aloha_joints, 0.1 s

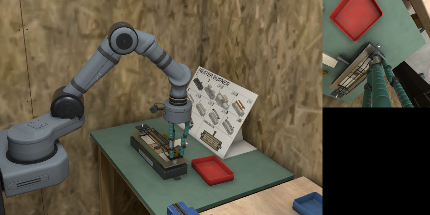R joints -26 44 33 101 -14 54 -29, 560 -46 106, 0 0 -100, -6 -100 0, 34. Torso joints 796. Base. Camera -110 -1090 826, 46 79 -40, 87 -49 3
[-0.462, 0.775, 0.571, 1.759, -0.250, 0.948, -0.505, 0.27, 0.796, 0.000, 0.000, 0.000]

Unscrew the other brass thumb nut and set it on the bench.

[-0.563, 0.901, 0.606, 1.695, -0.262, 0.980, -0.012, 0.27, 0.797, 0.000, 0.000, 0.000]
